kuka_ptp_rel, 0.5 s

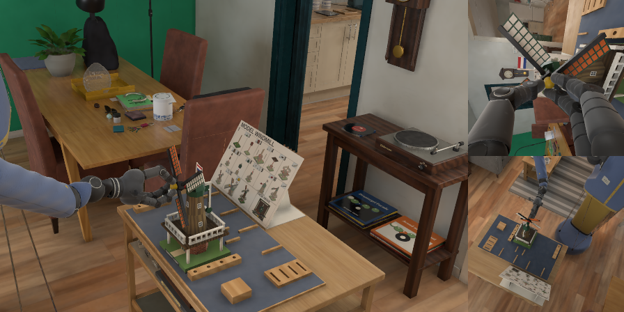R joints 57 83 -113 131 43 -20 -123, 636 -374 302, 92 30 -25, -24 -7 -97, 2, tips 0 -13 175, 15 18 177, -15 6 176. Torso joints 925. Base. Camera 333 -1804 1126, 30 84 -44, 95 -32 4

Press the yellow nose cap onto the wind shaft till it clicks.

PTP_REL {A1 -0.07, A2 -0.01, A3 0.03, A4 -0.09, A5 -0.01, A6 0.07, A7 0.05}
GRIP(0.0)
SET_index({index_x 0.0, index_y -1.0, index_z -0.5})
SET_middle({middle_x 0.0, middle_y 0.9, middle_z 0.7})
